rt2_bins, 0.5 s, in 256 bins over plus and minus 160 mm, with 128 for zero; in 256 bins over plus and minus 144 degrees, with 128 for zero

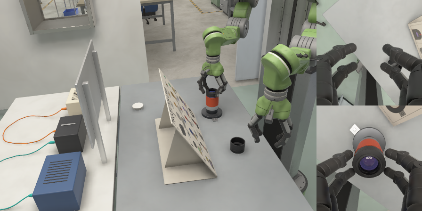R 355 -88 974, 0 0 -100, 30 -95 0, 52, tips 18 -34 146, 18 34 147, -18 34 147, -18 -34 147. L 539 338 1052, -1 0 -100, 43 -90 0, 42, tips 18 29 147, 18 -29 147, -18 -29 146, -18 29 147. Base. Camera 1182 727 1625, -46 -72 -53, -81 58 -8

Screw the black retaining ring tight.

0 128 128 128 128 128 146 197 128 128 128 128 127 128 128 128 128 128 130 128 128 128 128 128 128 128 170 128 128 128 128 128 128 128 128 128 128 128 128 128 128 128
